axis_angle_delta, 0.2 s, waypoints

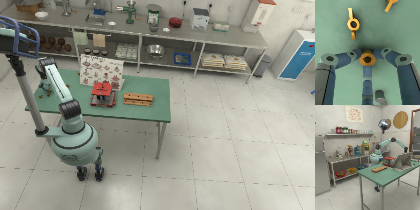R 471 376 22, 0 0 -100, 66 75 0, 25, tips 0 -21 147, 18 10 147, -18 11 146. Base. Camera -977 -458 1437, 68 -11 -73, -3 -99 11

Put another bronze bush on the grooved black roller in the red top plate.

position: 0.0 0.0 0.0; gripper: 0.9; thumb: 0.0 1.6 -0.8; index: -2.0 -1.2 -1.2; middle: 1.9 -1.1 -1.1
base: 0.0 0.0 0.0
